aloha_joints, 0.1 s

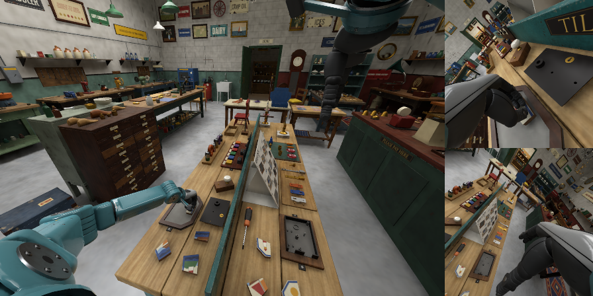R joints 118 -7 -60 59 62 -110 58, 483 46 589, 0 0 -100, 100 0 0, 96, tips 15 -12 123, 21 106 124, 4 106 125. L joints 20 57 -32 81 40 -41 33, 483 477 35, 1 1 -100, -98 -22 -1, 7, tips 16 -37 122, 21 -56 123, 4 -61 124. Torso joints 438. Base. Camera 107 50 663, 74 48 -47, 55 -84 0
[0.343, 0.994, -0.561, 1.409, 0.693, -0.721, 0.572, 0.07, 0.016, -0.037, 0.122, 0.021, -0.056, 0.123, 0.004, -0.061, 0.124, 2.062, -0.118, -1.039, 1.028, 1.088, -1.920, 1.005, 1.00, 0.015, -0.012, 0.123, 0.021, 0.106, 0.124, 0.004, 0.106, 0.125, 0.438, 0.000, 0.000, 0.000]

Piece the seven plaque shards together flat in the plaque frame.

[0.343, 0.995, -0.561, 1.410, 0.693, -0.722, 0.572, 0.04, 0.016, -0.037, 0.122, 0.021, -0.056, 0.124, 0.004, -0.061, 0.124, 2.062, -0.118, -1.039, 1.029, 1.088, -1.920, 1.006, 1.00, 0.015, -0.012, 0.123, 0.021, 0.106, 0.124, 0.004, 0.106, 0.125, 0.438, 0.000, 0.000, 0.000]
